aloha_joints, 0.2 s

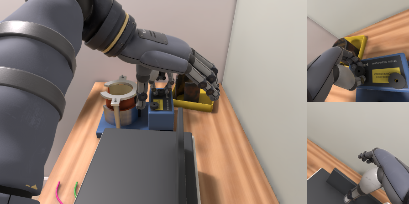R joints 92 25 -62 106 -127 95 -112, 568 -32 316, 22 14 -97, 97 5 23, 96, tips 15 -12 123, 21 106 124, 4 106 125, -13 107 122, -28 104 102. L joints 92 63 -93 107 56 -74 70, 578 332 115, 0 0 -100, -93 -36 0, 22, tips 15 -29 124, 24 -66 125, 6 -66 125, -10 -40 64, -21 -39 58. Torso joints 612. Base. Camera 515 -369 517, 5 84 -54, 100 -5 0
[1.607, 1.099, -1.622, 1.865, 0.979, -1.289, 1.225, 0.23, 0.015, -0.029, 0.124, 0.024, -0.066, 0.125, 0.006, -0.066, 0.125, -0.010, -0.040, 0.064, -0.021, -0.039, 0.058, 1.612, 0.438, -1.083, 1.843, -2.218, 1.663, -1.957, 1.00, 0.015, -0.012, 0.123, 0.021, 0.106, 0.124, 0.004, 0.106, 0.125, -0.013, 0.107, 0.122, -0.028, 0.104, 0.102, 0.612, 0.000, 0.000, 0.000]

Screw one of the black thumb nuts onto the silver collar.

[1.624, 1.101, -1.608, 1.867, 0.999, -1.310, 1.209, 0.07, 0.016, -0.037, 0.122, 0.023, -0.062, 0.124, 0.006, -0.062, 0.124, -0.010, -0.040, 0.061, -0.020, -0.039, 0.055, 1.613, 0.438, -1.083, 1.844, -2.217, 1.663, -1.957, 1.00, 0.015, -0.012, 0.123, 0.021, 0.106, 0.124, 0.004, 0.106, 0.125, -0.013, 0.107, 0.122, -0.028, 0.104, 0.102, 0.612, 0.000, 0.000, 0.000]
